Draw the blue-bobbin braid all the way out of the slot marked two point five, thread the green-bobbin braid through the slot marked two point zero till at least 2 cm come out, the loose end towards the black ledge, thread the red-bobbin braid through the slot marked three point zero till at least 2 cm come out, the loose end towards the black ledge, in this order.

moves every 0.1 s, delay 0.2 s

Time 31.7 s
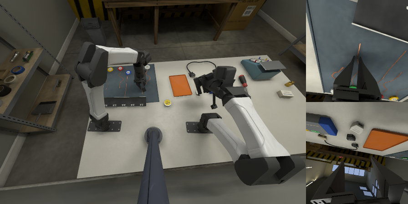C562 R578630347496561580412535469075 L480655357503600503401503489014

hold
L499503499
L499504498
hold
L499503500
hold
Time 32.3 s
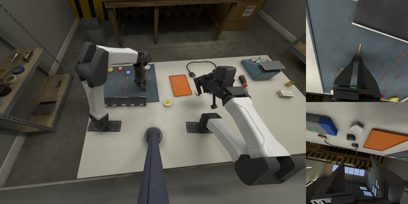C562 R578630347496561580412535469075 L480655357503600503401503489014

hold
L500502500500500500492
L500502500
hold
hold
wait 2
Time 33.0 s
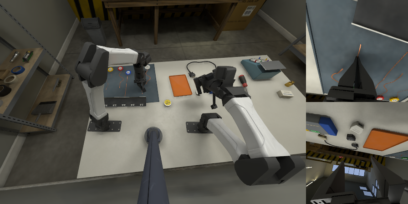C562 R578630347496561580412535469075 L480656357503600503401503489002

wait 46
L500496498503501500500
L500491497506502500500
L500487495508503500500
L501486494509503500500
L502488493510503501500
L502490492510503501500
L502493491508503501500
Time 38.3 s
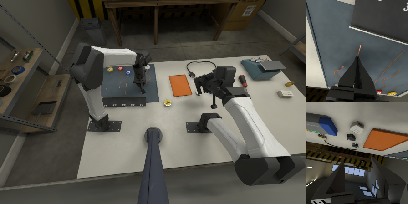C562 R578630347496560580412535469075 L480652355503599511400504492002

L501495492507503500500
L501497494505502500500
L501497496504501500500
L501498498
hold
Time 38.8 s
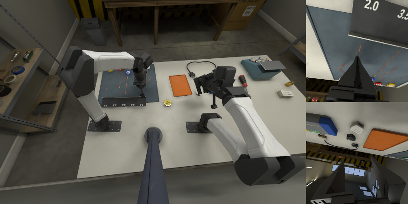C562 R578630347496561580412535469075 L481649352503597523400503497002

L500499499
hold
L500499500502500500500
L501499499505500500500
L501498498508500500500
L500497498510501500500
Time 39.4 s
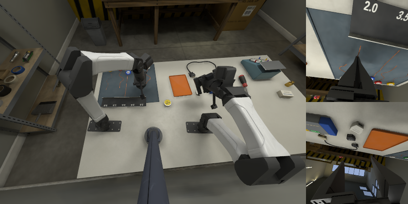C562 R578630347496561580412535469075 L481649351503597525400503498002

L500497499512501499500
L500497498512500499500
L500497498511500499500
L500498499507500499500
hold
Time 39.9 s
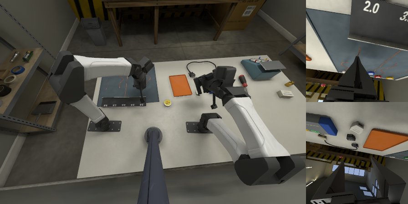C562 R578630347496561580412535469075 L481648351504592540400504500002

hold
L500502501494499500500
L500505502488499500500
L501508504484500500500
L500509505483500500500
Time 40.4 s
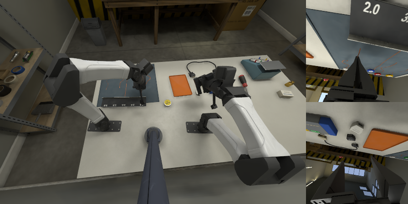C562 R578630347496561580412535469075 L481648350504590543400505500002

L499509504482499500500
L499508504482499500500
L499508504482499500500
L500509504484500500500
L500509502490500500500
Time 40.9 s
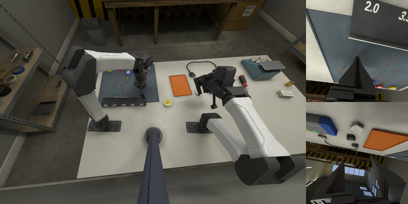C562 R578630347496561580412535469075 L481652352504598517400504497002

L499507501495500500500
L499505500
L499504501
hold
L500502501500500500540
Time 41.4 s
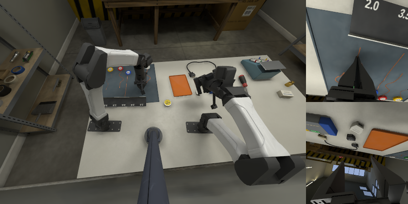C562 R578630347496561580412535469075 L481655353504600502400504497002

L500502500500500500540
L499502501499500500528
hold
hold
L500500500500500500500
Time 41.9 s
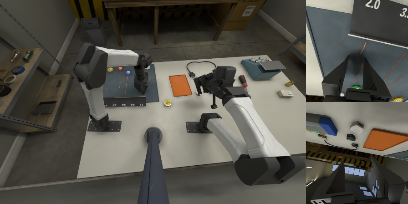C562 R578630347496561580412535469075 L481655353504600503400504497044

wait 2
L498500498497505500500
L498500495494510500500
L498499494492514499500
L497499495492514499500
L498500497495509499500
